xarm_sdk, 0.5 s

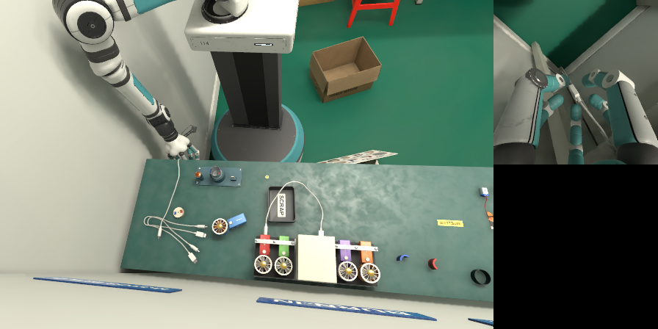R 410 -188 684, 35 25 -90, 93 4 38, 40, tips 0 -28 147, 27 -9 147, 17 23 147, -16 23 147, -26 -9 147. Base. Camera 775 255 1681, -36 -18 -92, -16 98 -13
arm.set_servo_cartesian([410.1, -187.9, 684.5, 157.4, -12.7, 97.6])
arm.set_gripper_position(215)
arm.move_thumb(0.0, -28.0, 146.5)
arm.move_index(26.7, -8.7, 146.7)
arm.move_middle(16.7, 22.8, 146.9)
arm.move_ring(-16.3, 22.6, 146.5)
arm.move_little(-26.4, -8.7, 146.8)
base.move(0.0, 0.0, 0.0)

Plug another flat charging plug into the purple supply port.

arm.set_servo_cartesian([416.7, -189.4, 680.4, 157.4, -12.7, 97.6])
arm.set_gripper_position(152)
arm.move_thumb(0.0, -21.5, 146.5)
arm.move_index(20.7, -6.3, 146.7)
arm.move_middle(12.4, 16.8, 147.0)
arm.move_ring(-13.3, 18.6, 146.5)
arm.move_little(-20.3, -6.3, 146.9)
base.move(0.1, 0.0, 0.0)
